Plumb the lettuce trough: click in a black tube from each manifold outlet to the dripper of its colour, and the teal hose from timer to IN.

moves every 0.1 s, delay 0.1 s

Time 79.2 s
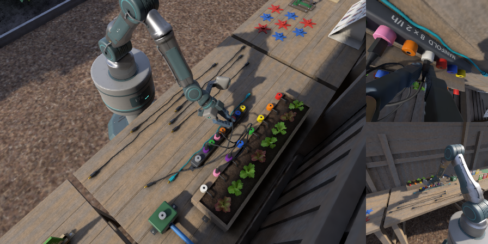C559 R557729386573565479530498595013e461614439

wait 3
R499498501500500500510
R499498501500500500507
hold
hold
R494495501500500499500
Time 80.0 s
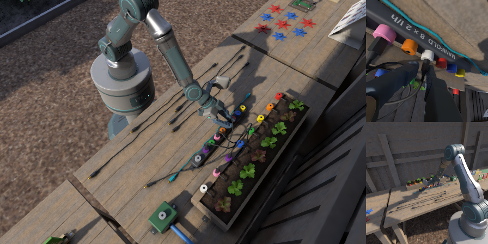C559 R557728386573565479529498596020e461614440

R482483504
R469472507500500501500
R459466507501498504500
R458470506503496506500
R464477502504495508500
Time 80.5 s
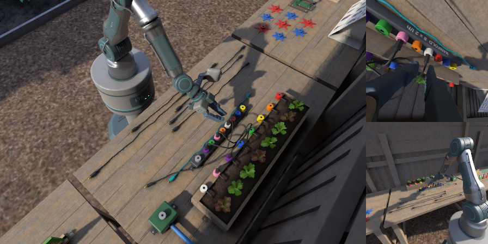C559 R544717389572566481528497596020e450606445

R469482500504494510500
R469483499503493512500
R464483497504492514500
R460483494505491516528
R458485490505491518500
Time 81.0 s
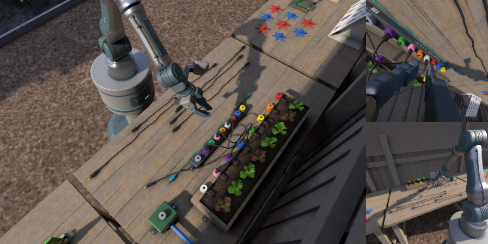C559 R526707388559580495516495599020e438600451

R459488487504491518500
R461491484503491518500
R462494483503491518500
R464496481502491518500
R465497479502491518500
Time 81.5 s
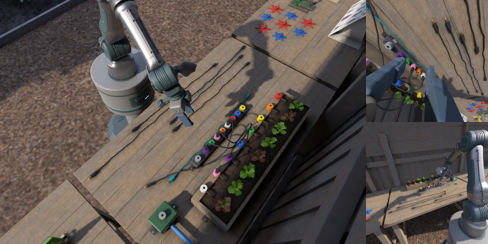C559 R506702380531595508501491600048e435601447

R467500477502491518500
R469503475501491518500
R470505474500491519500
R471506474499491519500
R473508473499492518500
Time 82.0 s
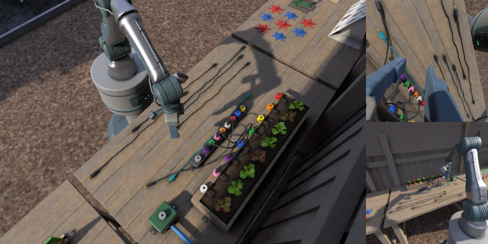C559 R489703367498599512488488599048e440607436

R475509472498492518500
R476511471498491518500
R478512471497491518500
R479514471496492518500
R481514472496492518500
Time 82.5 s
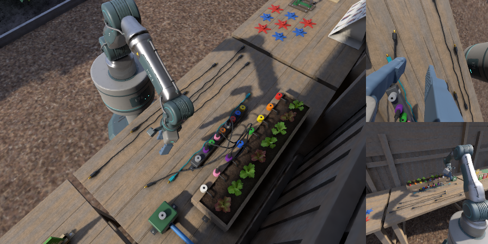C559 R476709351466594506478486596048e448616424

R482515472495492518500
R483516472494491518500
R485516473494491517500
R486516474494492517500
R488517476493492517500
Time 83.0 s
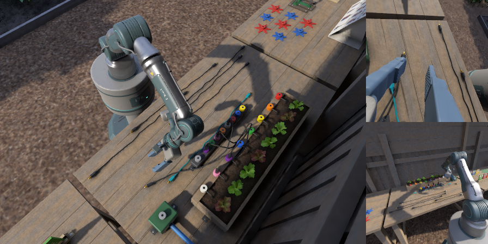C559 R467717336439579491468486594048e456628415

R490518478492492517500
R491517480491492516500
R492516481491492516500
R493516484491492516500
R495517486491492514500
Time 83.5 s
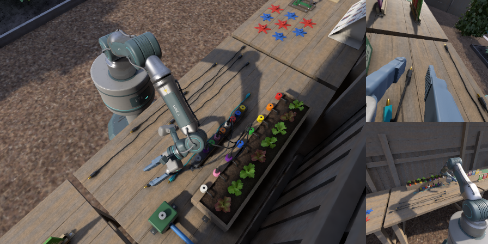C559 R462726324421555472459488590048e464640409

R496519489493494510500
R496518492495496507500
R498510496
R499502500
hold
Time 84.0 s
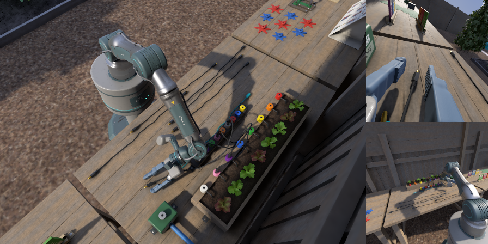C559 R461735319417540461454490588048e468650406

hold
R500499501
hold
hold
R501498502
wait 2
R499499501
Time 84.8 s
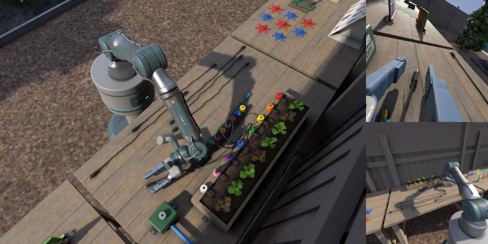C559 R461735320417541461454490588048e468650406

R499499501500500500476
R501500497
R503503493
R502507493
R501508497499500500488
R500508501
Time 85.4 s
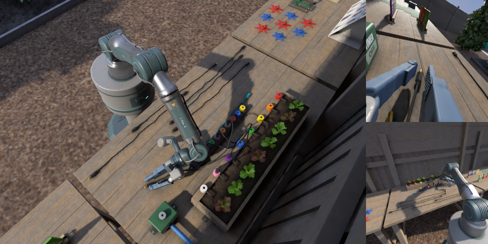C559 R462737317417541461454490588024e469654404

R500507502
R500506501
R500505501
R500503501
hold
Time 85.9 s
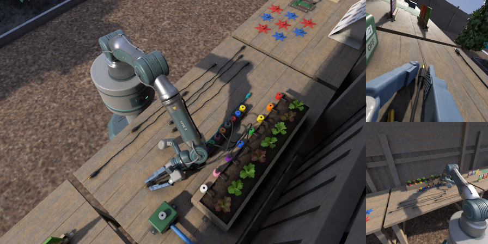C559 R462741317417540461454491588020e470656403

hold
R500502501501500500490
hold
hold
hold
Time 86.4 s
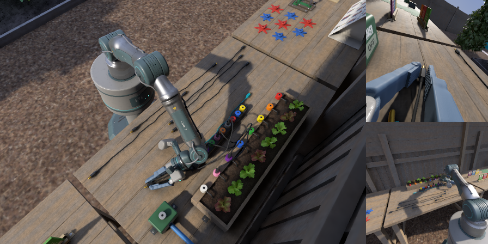C559 R462741317417540461454491588015e470657403

hold
R499502502500500499494
hold
R499502502501500499504
hold
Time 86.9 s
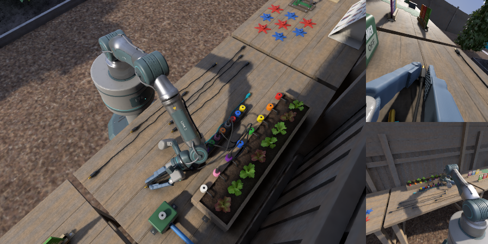C559 R462741317417540461454491588015e470657403

hold
R499502502500500500500
hold
hold
R504489505503502497500
R508477509505504494500
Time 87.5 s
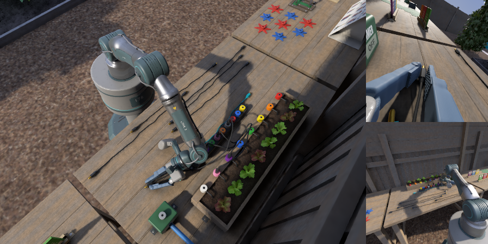C559 R462741317417540461454491588015e470657403

R509471510506506490500
R507474510507509487500
R507477510508510486500
R507478510508509485500
R507478511507509485500
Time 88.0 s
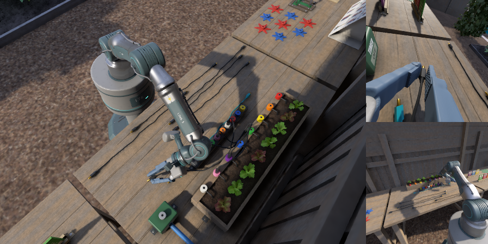C559 R466729321422559477463488592015e466648406

R507478511506510485500
R508479511505510485500
R509480510504510484500
R509481510504510484500
R510481509504510484500
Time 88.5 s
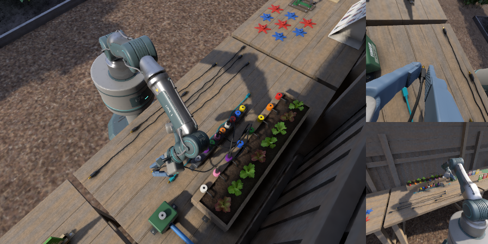C559 R471718326440580497476486596015e460641406

R511482509503510484500
R512484508502510484500
R514485506501509484500
R515487504501510484500
R516488503500510484500
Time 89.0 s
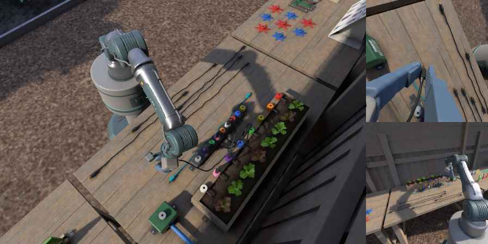C559 R477710330466594510490486598015e453635407

R517490502499510484500
R519491500499510484500
R521492498498510483500
R522495495497510484500
R523497493497510484500
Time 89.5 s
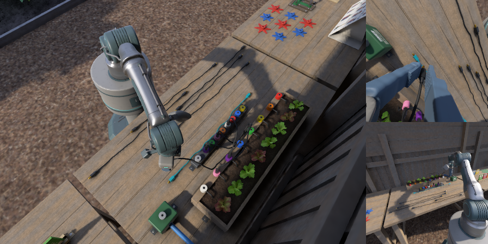C559 R487705330497599513505488599015e447631407

R526499490496510484500
R527501487495511484500
R529503485495511485500
R532506482495510485500
R536510477494509487500
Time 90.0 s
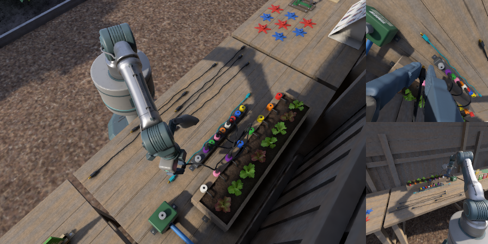C559 R501706323527596504521490597015e445630407

R538513473495507490500
R534513475497504494500
R526511480
R515505490
hold
